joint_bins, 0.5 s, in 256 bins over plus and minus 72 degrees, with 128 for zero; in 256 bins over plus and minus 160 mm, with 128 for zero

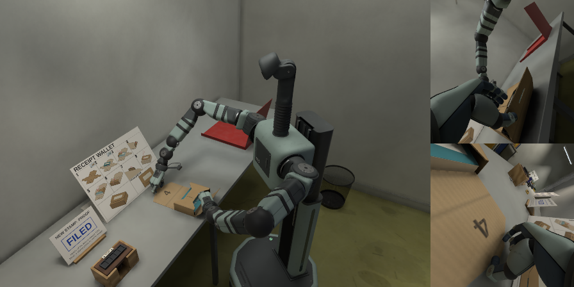R joints 108 44 31 85 6 -10 -87, 575 -281 -2, 8 -7 -99, 71 70 1, 22, tips 13 15 91, 14 62 91, 5 38 52, -8 36 47. L joints 101 36 44 116 -15 -12 -103, 383 -29 83, 0 -52 -85, -1 85 -52, 30, tips 13 -18 105, 18 -60 105, 3 -60 105, -10 -60 102. Torso joints 698. Base. Camera 619 921 1061, -24 -80 -56, -95 31 -3

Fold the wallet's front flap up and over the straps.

128 128 128 128 128 128 128 23 128 128 128 128 128 128 128 128 128 128 128 128 126 113 136 109 129 124 141 85 128 127 128 128 128 128 128 128 128 128 128 128 128 128 128 128
